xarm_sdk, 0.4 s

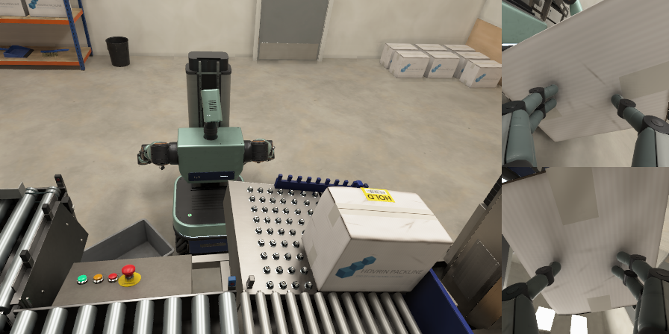R -422 -184 224, -6 100 0, -89 -5 -46, 78, tips 0 -45 144, 12 53 146, -12 47 147. L -427 188 209, -7 -99 -9, -87 2 49, 79, tips 0 47 145, 12 -47 146, -12 -51 147. Camera 1452 -63 1613, -77 15 -62, 14 99 7
right.set_servo_cartesian([-422.1, -184.1, 224.4, -89.6, 62.7, 4.0])
right.set_gripper_position(525)
right.move_thumb(0.0, -44.8, 144.3)
right.move_index(11.5, 53.1, 145.5)
right.move_middle(-11.5, 47.1, 146.5)
left.set_servo_cartesian([-426.7, 188.0, 208.6, 100.2, -60.3, -12.9])
left.set_gripper_position(535)
left.move_thumb(0.0, 47.2, 145.3)
left.move_index(11.5, -47.2, 145.8)
left.move_middle(-11.5, -51.2, 146.7)

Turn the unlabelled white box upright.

right.set_servo_cartesian([-411.3, -150.7, 201.2, -106.6, 80.4, -15.3])
right.set_gripper_position(520)
right.move_thumb(0.0, -47.6, 145.2)
right.move_index(11.5, 46.9, 146.9)
right.move_middle(-11.5, 47.1, 147.1)
left.set_servo_cartesian([-415.7, 196.3, 190.5, 97.9, -42.0, -11.7])
left.set_gripper_position(502)
left.move_thumb(0.0, 45.2, 145.8)
left.move_index(11.5, -43.9, 146.7)
left.move_middle(-11.5, -48.5, 146.9)
